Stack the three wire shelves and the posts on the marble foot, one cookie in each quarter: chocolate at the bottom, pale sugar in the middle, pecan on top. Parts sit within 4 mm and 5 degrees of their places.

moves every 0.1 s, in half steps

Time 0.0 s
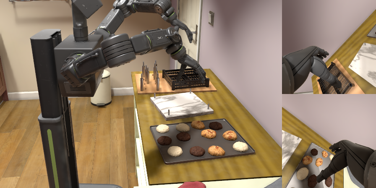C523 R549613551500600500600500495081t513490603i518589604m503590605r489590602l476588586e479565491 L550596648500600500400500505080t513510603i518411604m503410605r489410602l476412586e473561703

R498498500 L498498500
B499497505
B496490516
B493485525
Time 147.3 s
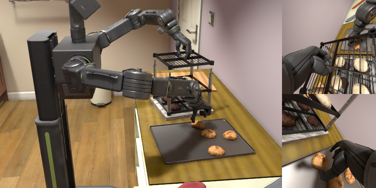C523 R562661555500600501577500563043t513501600i513577600m506537562r491534555l482533550e494594490 L548607609500600499412500548009t512471604i520448605m506449605r491464547l483467546e491574686

L498512502
hold
hold
hold
hold
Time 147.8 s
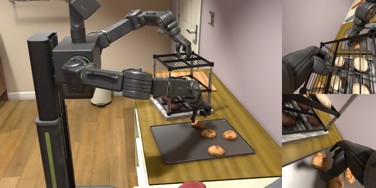C523 R562661555500600501577500563043t513501600i513577600m506537562r491534555l482533550e494594490 L548608609500600499413501549009t512471604i520448605m506449605r491464547l483467546e491575687

R496508499 L496502499500500498500
R495518497 L496508499
R495530497 L496516499
R495534497498502500500 L496520499
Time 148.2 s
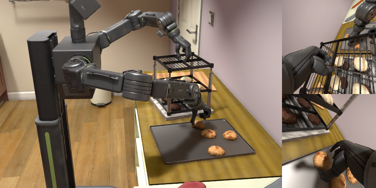C523 R562665555500600501577500563043t513501600i513577600m506537562r491534555l482533550e494595490 L548610609501600499413501549009t512471604i520448605m506449605r491464547l483467546e491576687

R496532499 L498526502
R496526501 L498530502
R498516502 L498528502
L496524499
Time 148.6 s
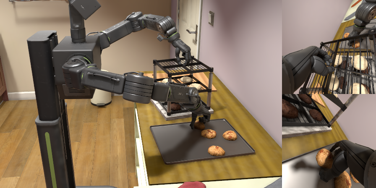C523 R561669555500600500578500563043t513501600i513577600m506537562r491534555l482533550e495597490 L548615609501600499413501549009t512471604i520448605m506449605r491464547l483467546e492578688

hold
hold
L498500502
hold
hold
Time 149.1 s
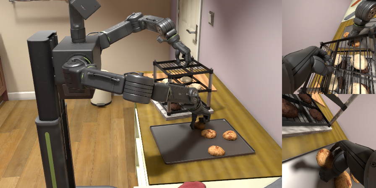C523 R561669555500600500578500563043t513501600i513577600m506537562r491534555l482533550e495598490 L548617609501600499413501549009t512471604i520448605m506449605r491464547l483467546e492579688

hold
R498504500t500505494i500495494 Lt500494498i500503499m500503498
R498510500 L496496499t499500500i500501500m500501500
R496512499t499504494i500496494 L496494499t500501500i500499500m500499500
R496508501t499504495i500496496 L498490500t500501500i500498500m500498500
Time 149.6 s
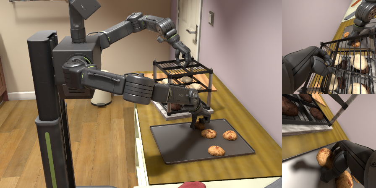C523 R562671555500600500578500563035t513506594i513572594m506537561r491534555l482533550e495598490 L548617609501600499413501549013t512473605i520447605m506448605r491464547l483467546e492579688

Rt500501499i500495497 L495478503t500502500i500497500m500498500e497486497
Rt500498502i500499499 L492466510t500502500i500497500m500497500
Rt500504500i500498501 L480456534500498500500t500509500i500491500m500492500r500500501l500500501
R498502500t500507498i500496500m500500499r500500498l500500498 L464454562500496500500t500509500m499491500r500503503l500500502
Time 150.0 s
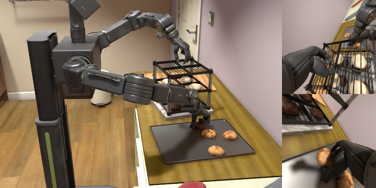C523 R561671555500600500578500563034t513507593i513570593m506537561r491534555l482533550e495599491 L546611612501600499412501548024t512478605i520441605m506443605r492464548l482467546e490577689

R498498500m500500497 L449464589500494500500i500495500r500503504l500500503
R498490502i501496500r500500497l501500498 L439480607500492500500r500502504l500500503
R498474502m500500497l501501498 L435490615502492500500r500500505e412522581
R498454502r500500498 L433494618502492502500r500499503e405528577
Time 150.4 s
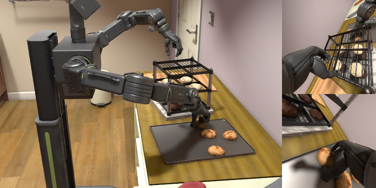C523 R562669555500600500578500563032t513509592i513570593m506537557r491534552l482534547e495598490 L537607630502600499410502544032t512483605i520438605m505438605r492467554l482467549e478579702

R496424499r500501498l500500498e491462494 L431494618502492502500r500500503l500500501e400534572
R498396500e488452491 L431496618502492502500r500500501e397544565
R498374502e485446493 L431496616502492502500e395546557
R496364507e486442497 L431496616502492502500
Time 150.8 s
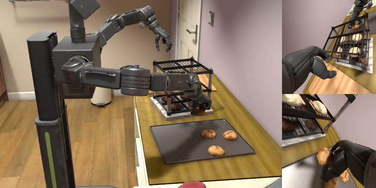C523 R561651555500600500578500562032t513509592i513570593m506537557r492535551l482533546e492591489 L525607650501600500408501540033t512483605i520438605m505438605r492466555l482467550e460585713

R496362520500498500500 L433496616502492502500
R495370534 L434496612
R496400534 L447498589502494500500
R498432528 L464498562
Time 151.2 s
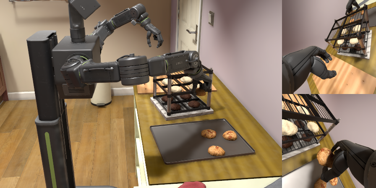C523 R561631560500600500577500563032t513509592i513570593m506537557r492535551l482533546e492582490 L516606667501600500407501536033t512483605i520438605m505438605r492466555l482467550e443594719

R497458522 L477500538500498502500
R498468518 L483498529500498502500
R497470516 L482498527e477512501
R496468518 L479496528502498500500e477508501
